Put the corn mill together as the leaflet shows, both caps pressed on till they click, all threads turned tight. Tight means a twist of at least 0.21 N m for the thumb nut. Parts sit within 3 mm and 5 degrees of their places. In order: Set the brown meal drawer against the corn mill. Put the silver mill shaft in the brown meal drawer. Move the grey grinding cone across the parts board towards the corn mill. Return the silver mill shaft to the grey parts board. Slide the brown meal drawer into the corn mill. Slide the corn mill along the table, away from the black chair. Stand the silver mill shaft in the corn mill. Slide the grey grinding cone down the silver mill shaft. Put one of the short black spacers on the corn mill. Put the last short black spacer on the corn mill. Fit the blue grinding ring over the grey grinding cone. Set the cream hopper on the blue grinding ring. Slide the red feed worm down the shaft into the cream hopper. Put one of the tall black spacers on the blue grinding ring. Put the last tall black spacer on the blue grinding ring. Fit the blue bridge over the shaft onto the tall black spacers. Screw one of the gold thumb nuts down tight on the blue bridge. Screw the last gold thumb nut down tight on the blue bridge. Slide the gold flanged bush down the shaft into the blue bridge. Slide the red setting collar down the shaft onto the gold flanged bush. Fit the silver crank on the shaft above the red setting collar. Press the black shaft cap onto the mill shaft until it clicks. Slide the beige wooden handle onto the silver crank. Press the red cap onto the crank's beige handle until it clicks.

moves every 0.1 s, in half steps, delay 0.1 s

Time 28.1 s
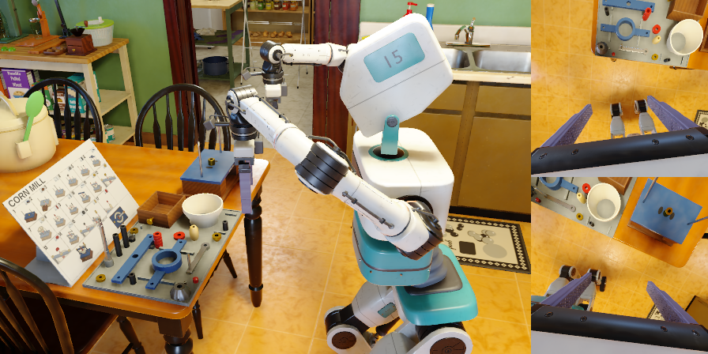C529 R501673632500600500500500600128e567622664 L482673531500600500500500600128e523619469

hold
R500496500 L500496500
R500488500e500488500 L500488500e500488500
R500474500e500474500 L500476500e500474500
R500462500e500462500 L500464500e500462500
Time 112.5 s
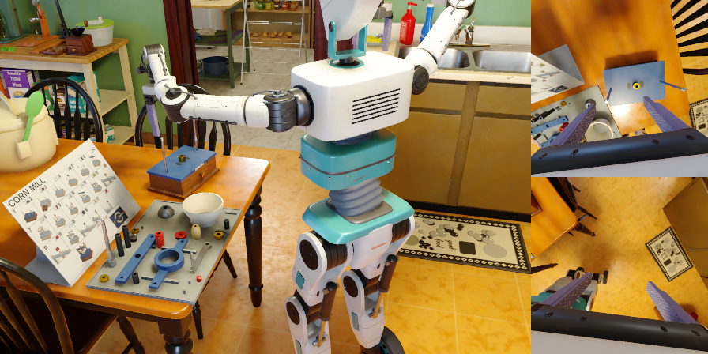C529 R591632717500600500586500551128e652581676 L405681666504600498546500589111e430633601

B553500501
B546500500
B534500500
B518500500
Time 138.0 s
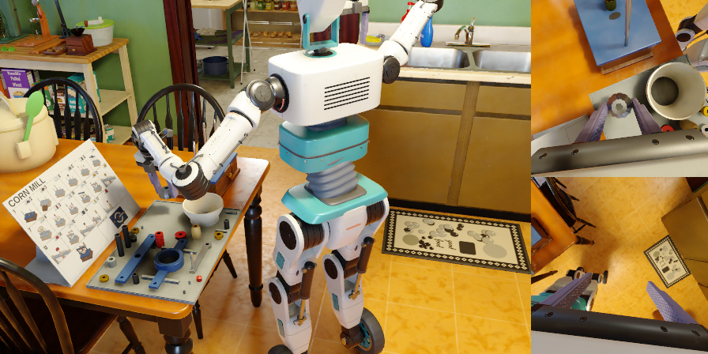C529 R577632741500600500586500551128e637581700 L409720623511597521588500453057e443668547

L527402544500494500500
L527402544500494500500
L528402545501496498500
L529404548501496498500
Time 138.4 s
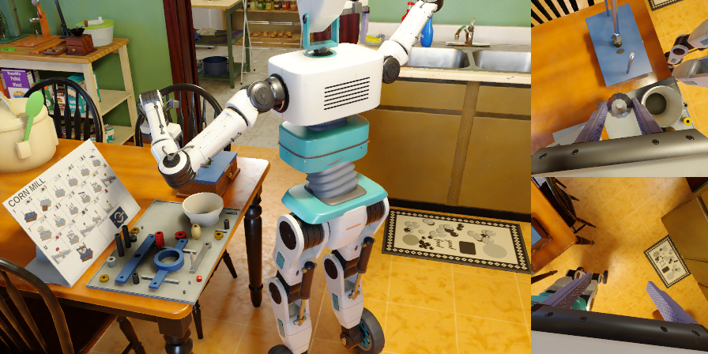C529 R577632741500600500586500551128e637581700 L415699633510597521590500457057e433660553

L530408550502494501500e450406524
L536418562502492501500e454380526
L545430572503490499500
L546440579503490499500
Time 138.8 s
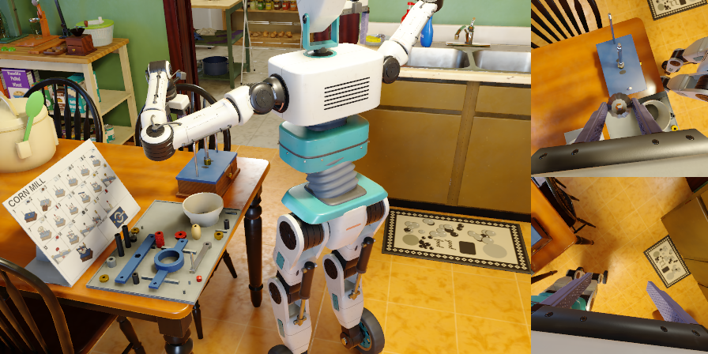C529 R577632741500600500586500551128e637581700 L422680644509597521592500461057e422639559

L549448583503490499500e494338559
L549454583503490499500
L548458580503490499500
L538466562503492497500
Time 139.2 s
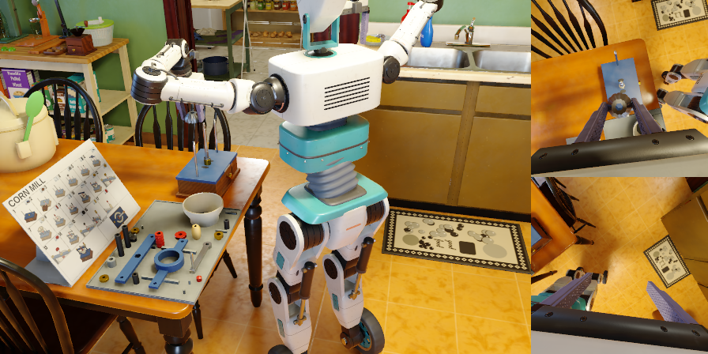C529 R577632741500600500586500551128e637581699 L433669661507597522595500468057e419605572

L525476543
L512488523503498499500
hold
L499498502
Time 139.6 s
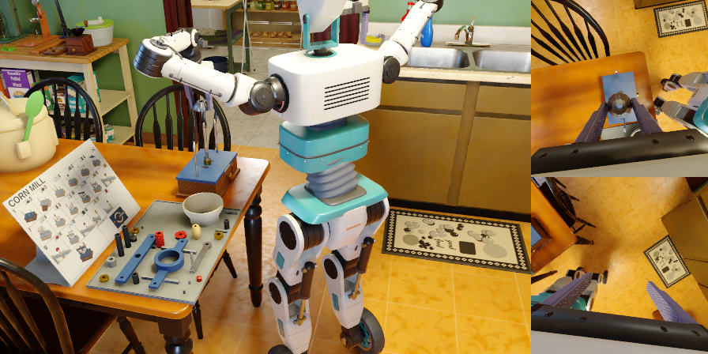C529 R577632741500600500586500551128e637581699 L438664671507597523596500472057e422593582

hold
L500500500
L500520500502502501500
L500542500502506501500
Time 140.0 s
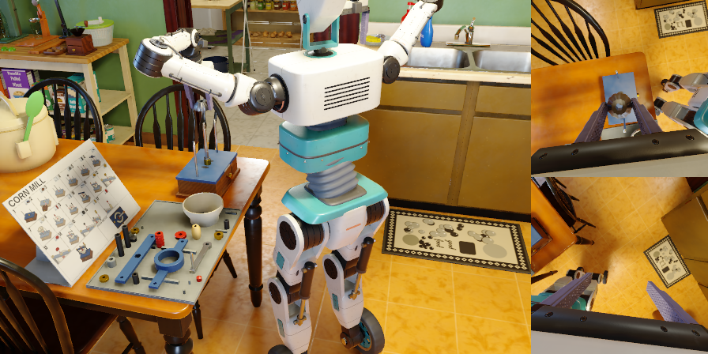C529 R577632741500600500586500551128e637581700 L438664671507597523596500472057e422593582

L500554500
L500552500
L503540499
L501526498
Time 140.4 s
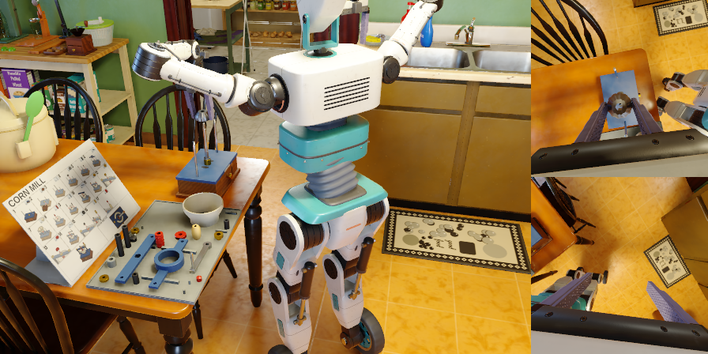C529 R577632741500600500586500551128e637581700 L438675671507597523595500470057e420596583

L500518500
L500520500
L500532500
L500546500
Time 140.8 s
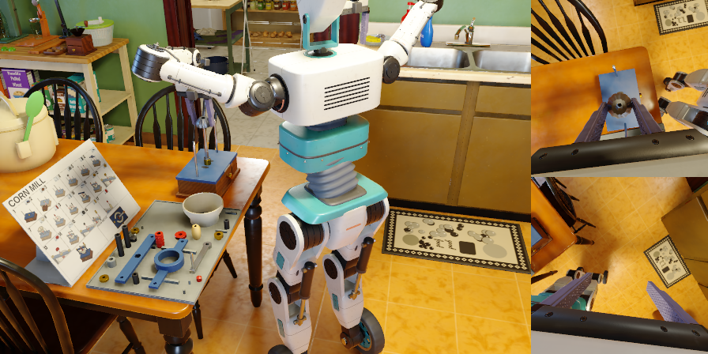C529 R577632741500600500586500551128e637581700 L438681671507597523595500470057e419598584

L500558500
L501566498
L501570498
L500566500
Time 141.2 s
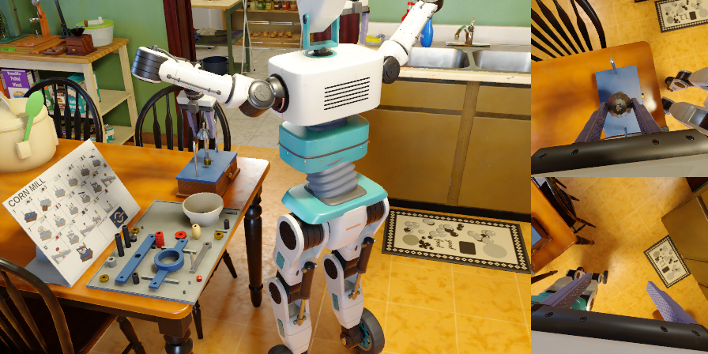C529 R577632741500600500586500551128e637581700 L439693671507597523595500470057e417600588

L500550500
L500536500
L500530500
L501530498
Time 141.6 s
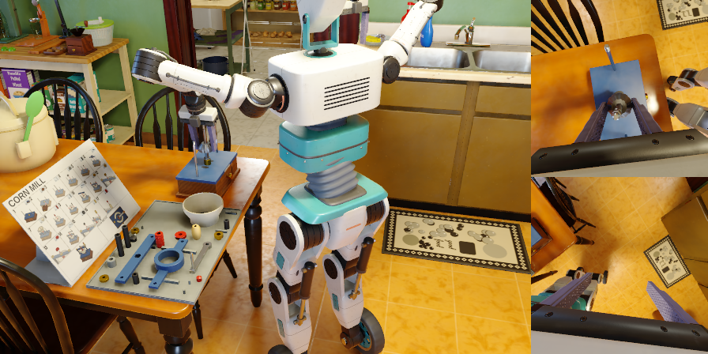C529 R577632741500600500586500551128e637581700 L439705671507597523595500470057e416602593

L501528498
L501524498
L501514498
hold
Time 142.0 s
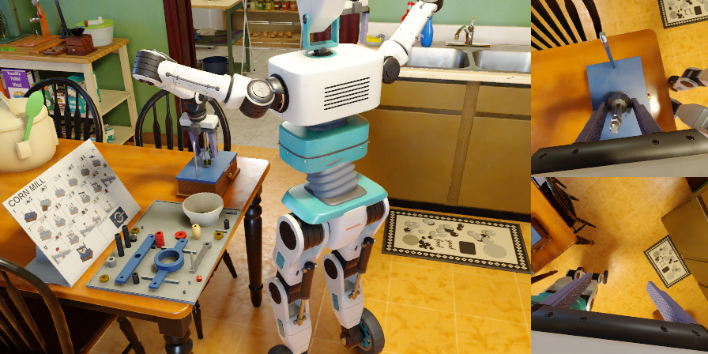C529 R577632741500600500586500551128e637581700 L439712671507597524595500470057e415604596

hold
L498500499498500499513
hold
hold
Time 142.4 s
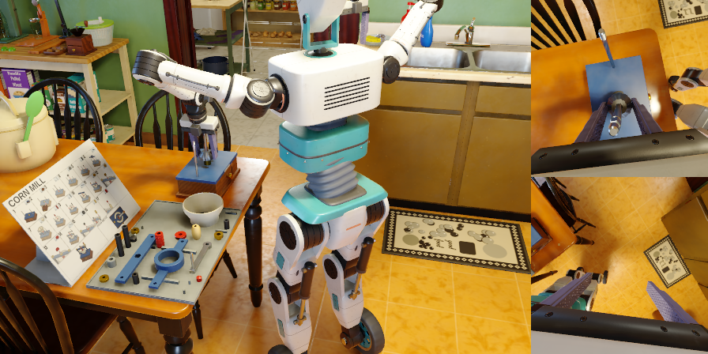C529 R577632741500600500586500551128e637581700 L439713671507597524595500470057e415604597

hold
hold
hold
hold
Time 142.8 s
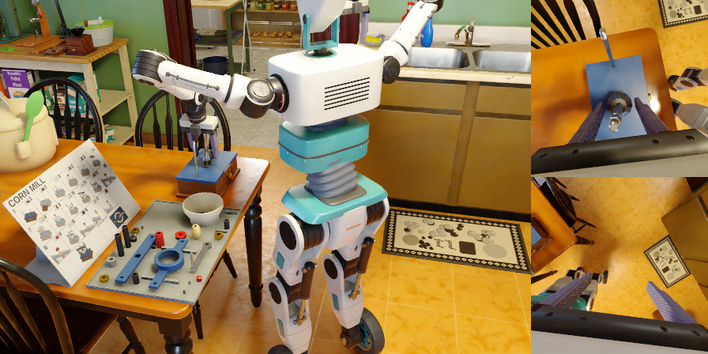C529 R577632741500600500586500551128e637581700 L438713671507597523595500470070e415604597

hold
L500478500
L500452500
L502428501
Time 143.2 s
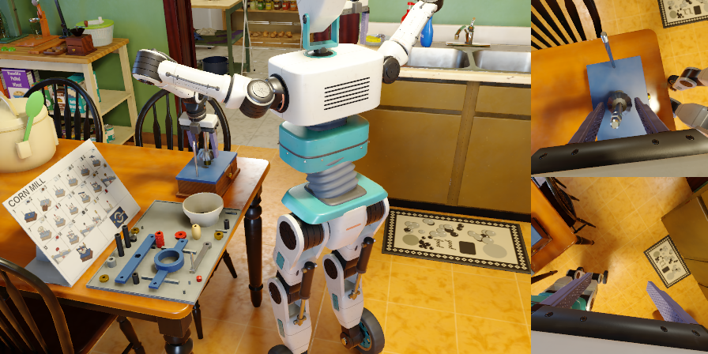C529 R577632741500600500586500551128e637581700 L438710671507597523595500470070e415604596

L502416501e507488459
L500410500e509488460
L500408500
L500408500
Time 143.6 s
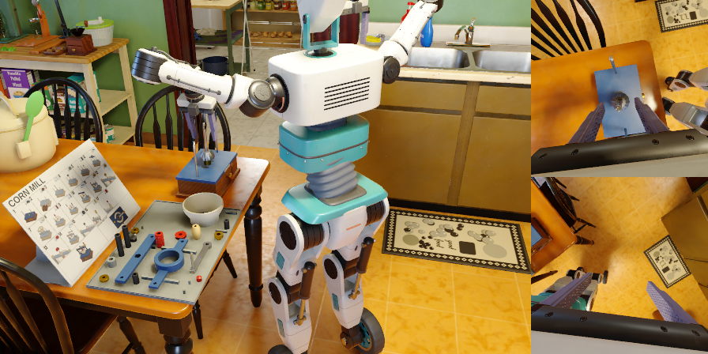C529 R577632741500600500586500551128e637581700 L438691671507597523595500470070e417601587

L500412496500498500468
L500438480496488500500
L503470464494478499500
L504496451492472499500
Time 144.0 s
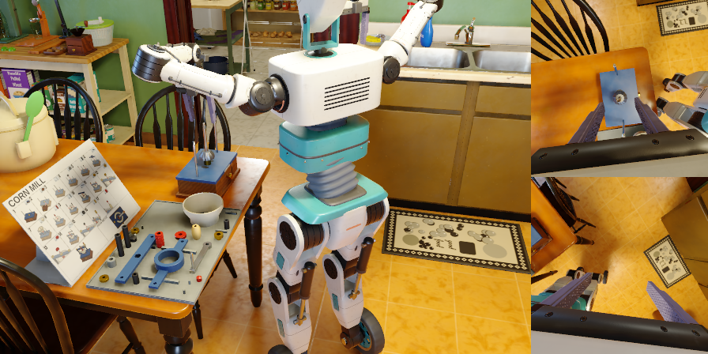C529 R577632741500600500586500551128e637581700 L439675668506597522597500476059e420597581

L502510444489468500500
L502516440489466500500
L504516441489466500500
L503518443489466500500
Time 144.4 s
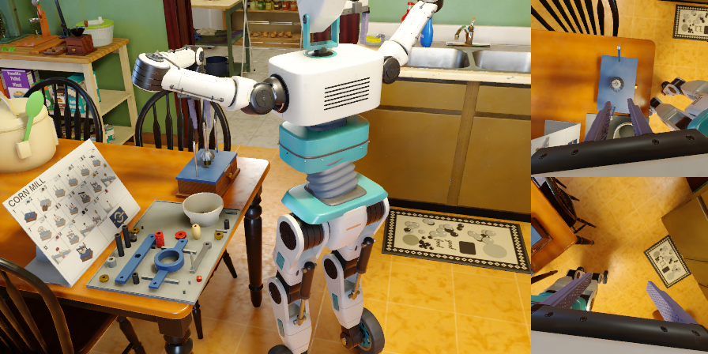C529 R577632741500600500586500551128e637581700 L439677656502599517600498500038e421601573

L503520443489466500500
L503524447489466500500
L503530449489468500500e494550478
L503544453491474500500e491580476
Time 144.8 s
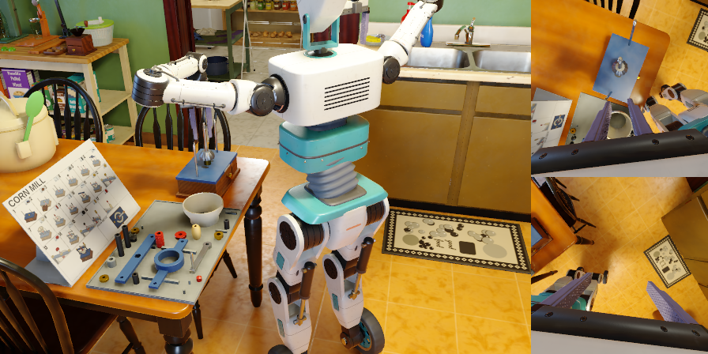C529 R577632741500600500586500551128e637581700 L440681646499599511597499523038e421609566

L503554458494478499500
L504562460495480498500e506660481
L502576460495480498500
L501590457493478497500e541610466
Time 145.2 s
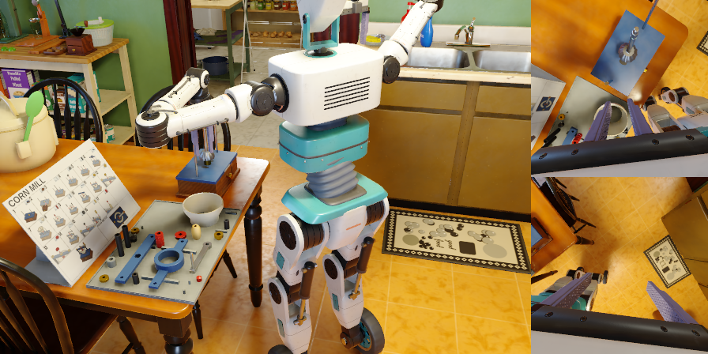C529 R577632741500600500586500551128e637581700 L441694636499600506591499542038e420636561

L503590458492476499500e541556461
L504582460492478499500e540542463
L502562470496484500500e535534469
L502540481497490501500
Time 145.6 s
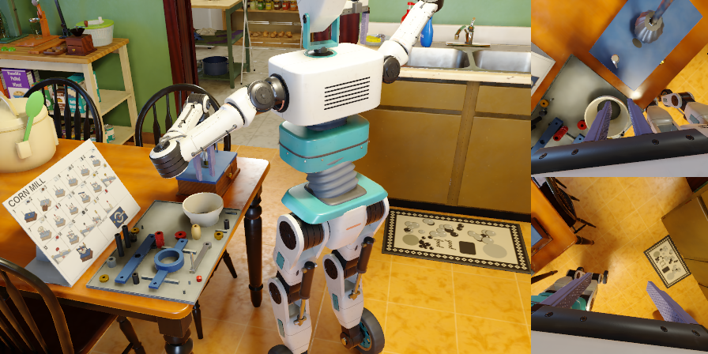C529 R577632741500600500586500551128e637581700 L442713627501600501583499556038e430655554

L500518489
hold
L500500500
hold
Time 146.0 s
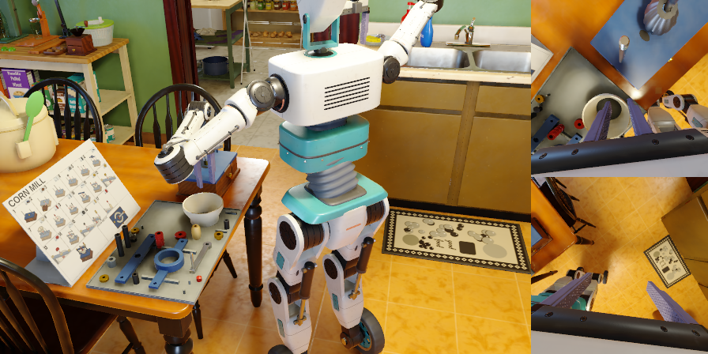C529 R577632741500600500586500551128e637581700 L442716625500600500581500559038e433657551

B498500500
B489500500
B475500500
B460500500
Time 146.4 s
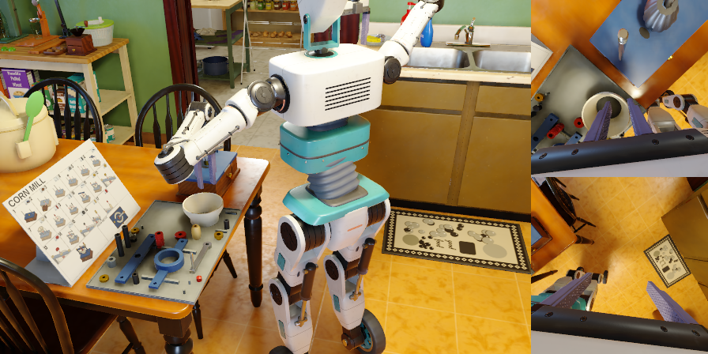C529 R578633739500600500586500551128e638581698 L444717623500600500581500559038e434657549

B450500500
B446500500
B448500500
B457500500
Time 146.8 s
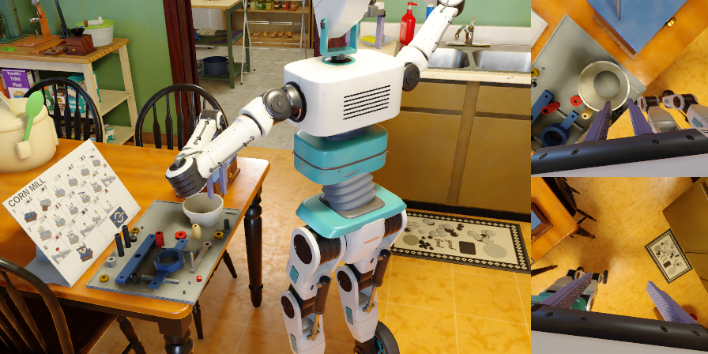C529 R589632719500600500586500551128e648581681 L455716604500600500581500559038e444657532

B470500500
B486500500
hold
hold
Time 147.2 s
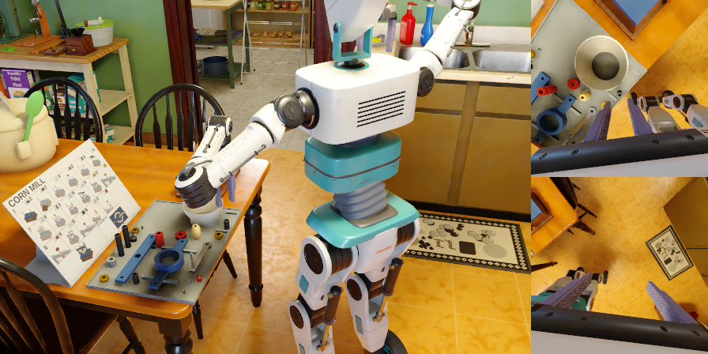C529 R595632709500600500586500551128e656581669 L461716594500600500581500559038e451657520

hold
hold
hold
hold
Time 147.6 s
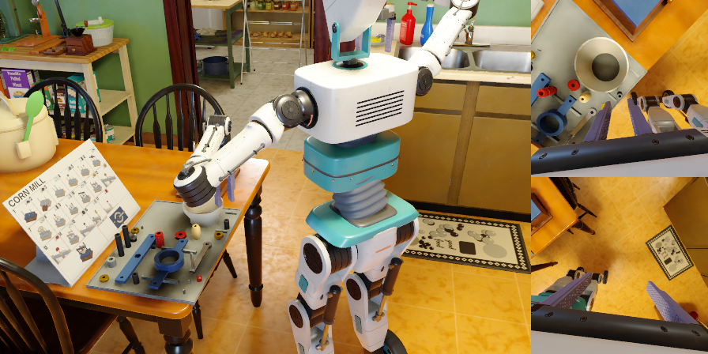C529 R595632710500600500586500551128e655581669 L460716595500600500581500559038e451657521

L500522500
L500544500
L502558501
L501562503
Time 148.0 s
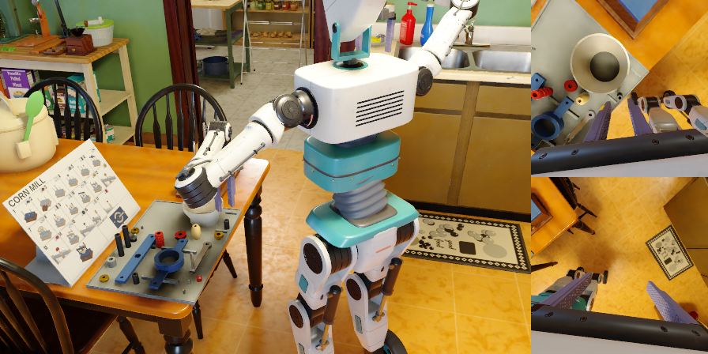C529 R595632710500600500586500551128e655581669 L460723595500600500581500559038e451658520

L499558502
L499552502
L502540501
L502526501
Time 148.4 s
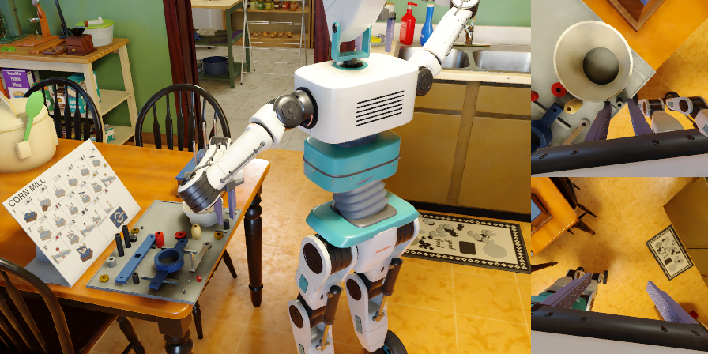C529 R595632710500600500586500551128e655581669 L460735595500600500581500559038e453661520

L500512500
L500504500
hold
L500500500500500500462
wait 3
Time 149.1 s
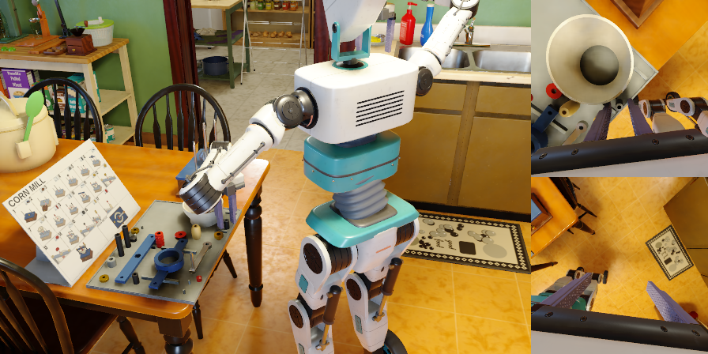C529 R595632710500600500586500551128e655581669 L460737595500600500581500559038e454662520

hold
hold
hold
hold
L500476500
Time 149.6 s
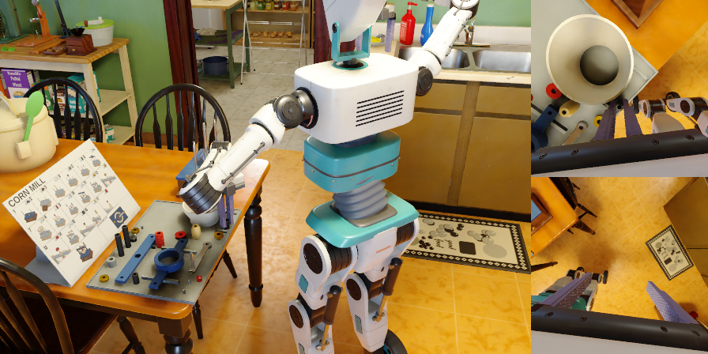C529 R595632710500600500586500551128e655581669 L460737595500600500581500559017e454662520

L500452500
L501430498
L499416502
L498416519498504499500
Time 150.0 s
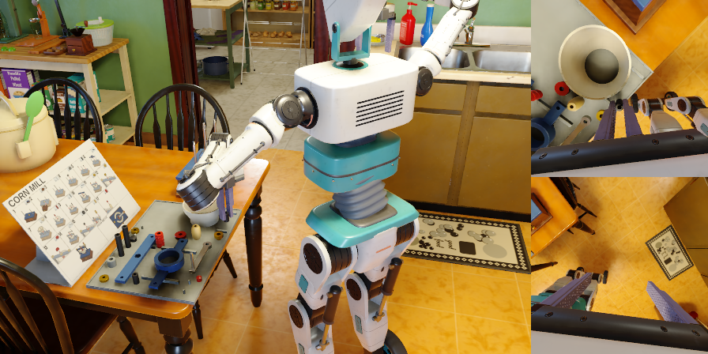C529 R595632710500600500586500551128e655581669 L460728595500600500581500559017e452659520

L495426537498510499500
L493448541500512500500e444436548
L496470535501510498500e458440541
L495480531501506498500e473468532
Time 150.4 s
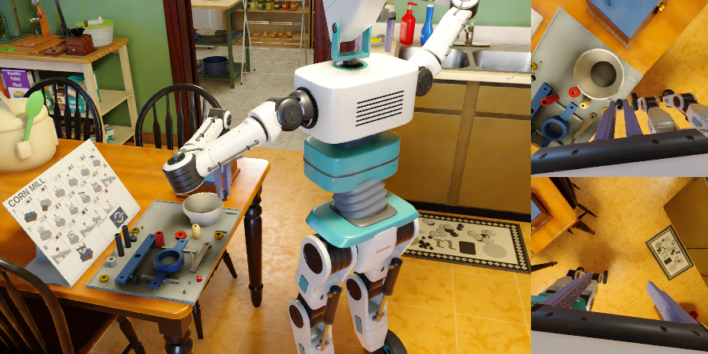C529 R595632711500600500586500551128e655581669 L459712601499600500584501554017e442649528

L495482531501506498500e488516532
L495482531500508500500e496546535
L494480539502510501500e500562546
L491466560502516501500e496570579
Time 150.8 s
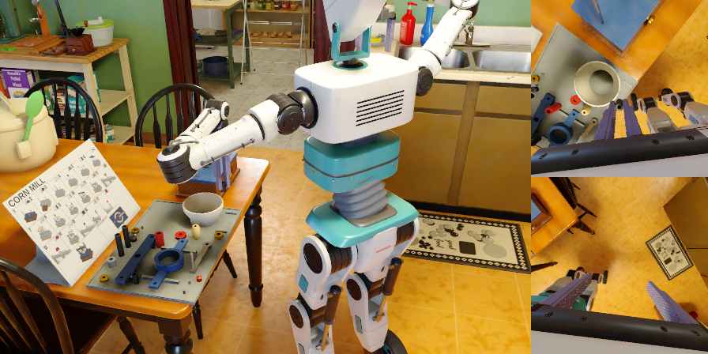C529 R595632710500600500586500551128e655581669 L458708607500600500587500549017e438650536

L490454578500520500500e488550608
L489448589500524500500e480512616
L489446591500524500500e478480606
L487446590502524501500e480462596
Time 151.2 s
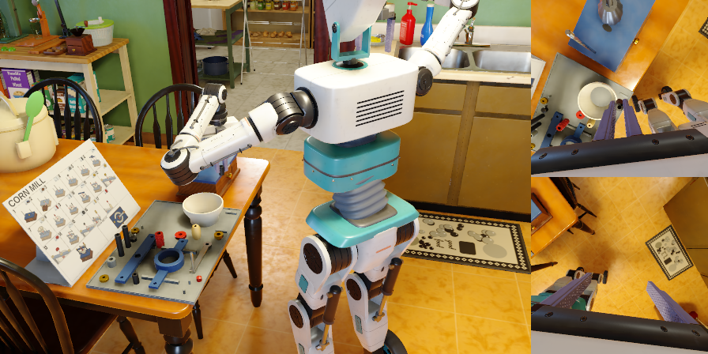C529 R595632710500600500586500551128e655581669 L456699623501600499593500536017e436660556

L487444590504524502500e485450589
L487444590502524501500e489442585
L487446590502522501500e494436578
L487446590502522501500e500430574
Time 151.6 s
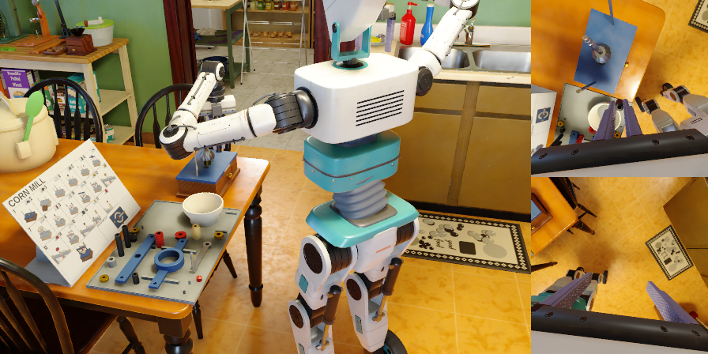C529 R595632710500600500586500551128e655581669 L453688642500600499598500519017e432650577

L487448590504524502500e507430569
L487454595504526502500e514426567
L488462597503526499500e522428571
Re501500498 L485472600503526499500e532432571
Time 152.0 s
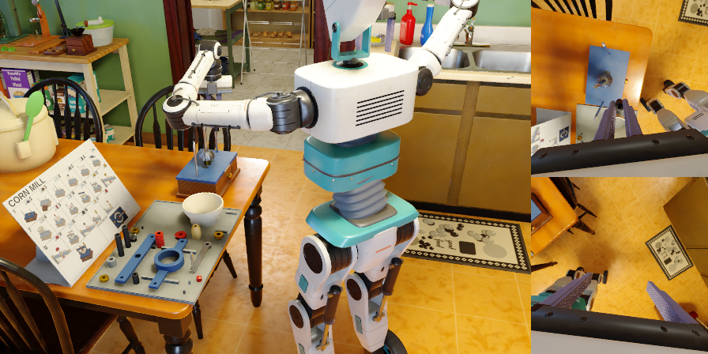C529 R595632710500600500586500551128e655581669 L450677662500600499600500500017e434634594

L484482602504524502500e543446577
L485488600504524502500e554468582
L489494591504524502500e558480578
L491498570504518502500
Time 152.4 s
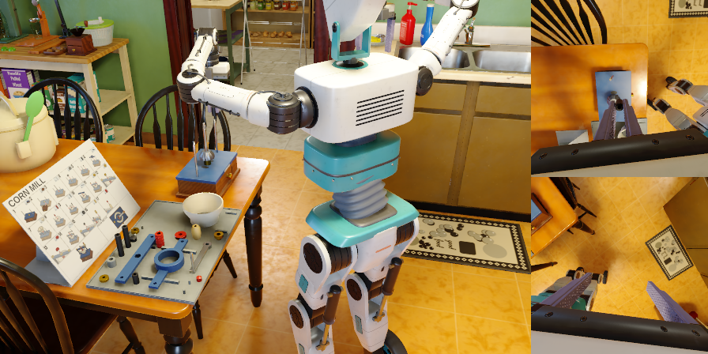C529 R595632710500600500586500551128e655581669 L447672683501600499598499482017e443622612

L494498548504512502500
L497500523
L499502506502502501500
hold
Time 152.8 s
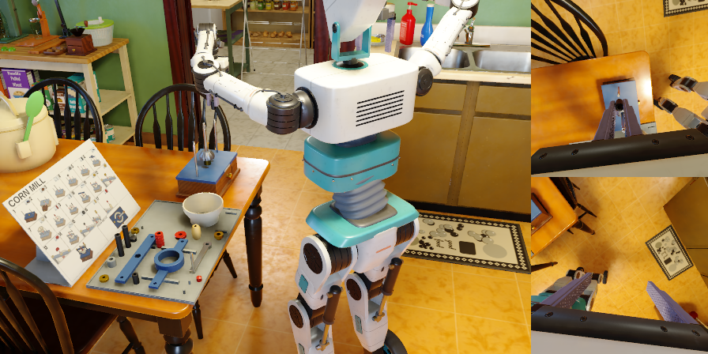C529 R595632710500600500586500551128e655581669 L445671694500600500596500472017e452620621

hold
hold
hold
L499502502
hold
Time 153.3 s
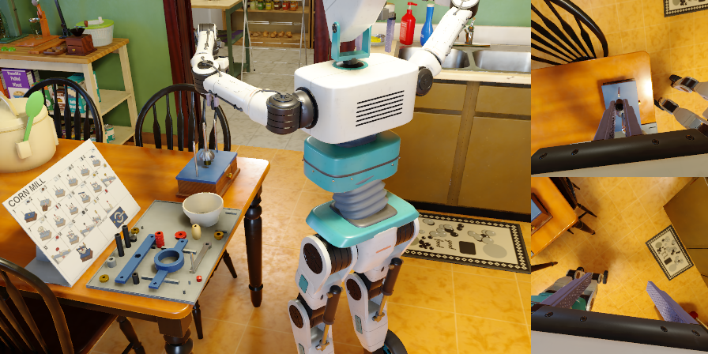C529 R595632710500600500586500551128e655581669 L445671694500600500596500472017e452620621

L501500503
hold
hold
L500504500
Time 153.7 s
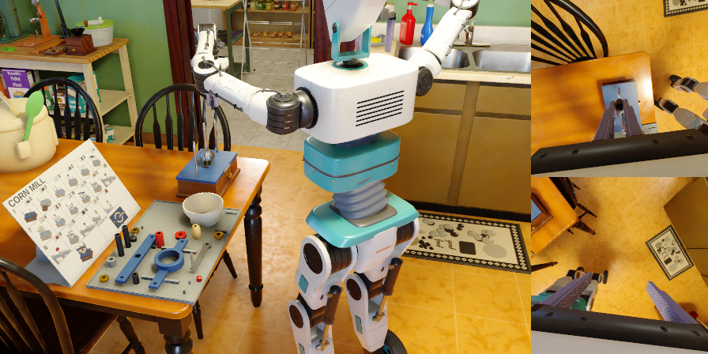C529 R595632710500600500586500551128e655581669 L445671695500600500596500472017e452620622

L500522500
L499542502
L499548502
L499542502
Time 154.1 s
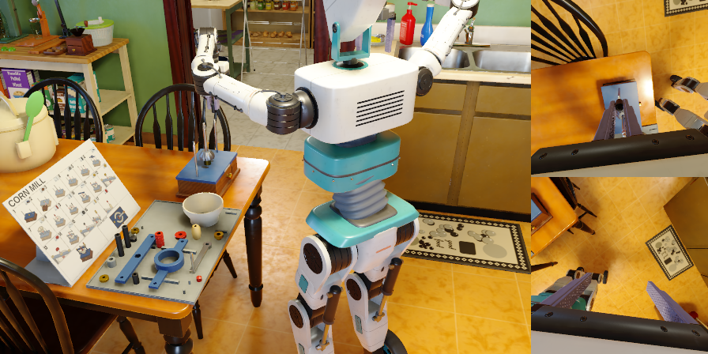C529 R595632710500600500586500551128e655581669 L445676695500600500596500472017e452623621

L500532500
L501528498
L500540500
L500554500
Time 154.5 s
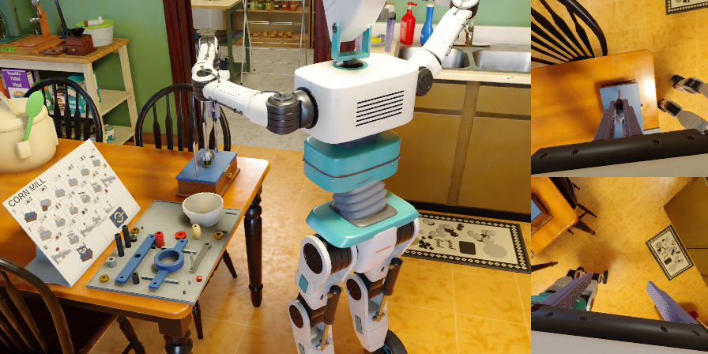C529 R595632710500600500586500551128e655581669 L445684695500600500596500472017e451627621

L500568500
L500572500
L500574500e500528500
L500572500
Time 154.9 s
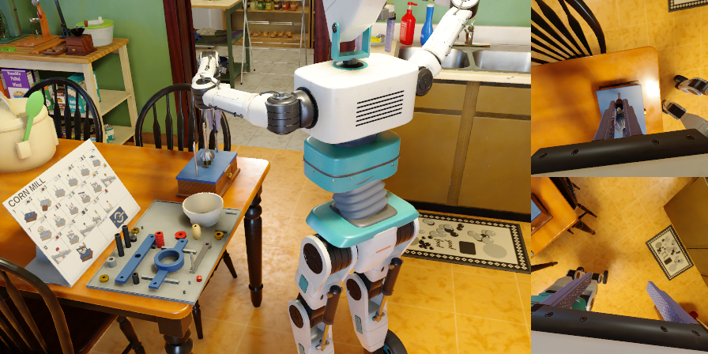C529 R595632710500600500586500551128e655581669 L445697695500600500596500472017e450634620

L500570500
L500566500
L500550500
L500530500
